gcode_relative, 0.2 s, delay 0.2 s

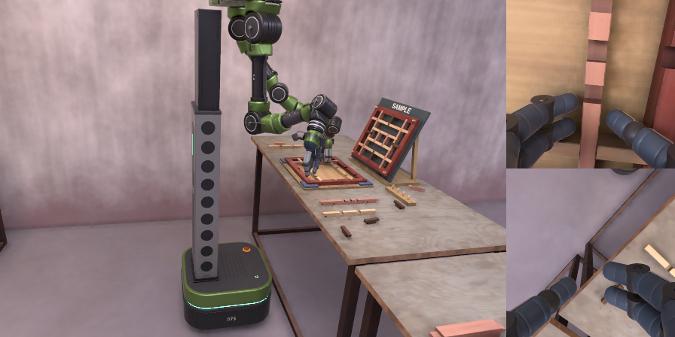R 205 -562 222, 0 0 -100, 68 73 0, 22, tips 0 -20 145, 12 19 146, -12 19 146. L 575 101 18, -1 -5 -100, 1 100 -5, 24, tips 0 22 145, 12 -19 146, -12 -20 147. Base. Camera -296 -1723 677, 23 91 -34, 97 -22 5

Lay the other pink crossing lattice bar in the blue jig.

T1 G91 G1 X40.8 Y21.0 Z-11.1 A0.0 B0.1 C6.7 S22.7
T2 G91 G1 X-5.5 Y21.7 Z21.4 A0.5 B0.2 C-2.6 S24.2
T2 M100 (thumb) 0.0 -5.7 -1.1
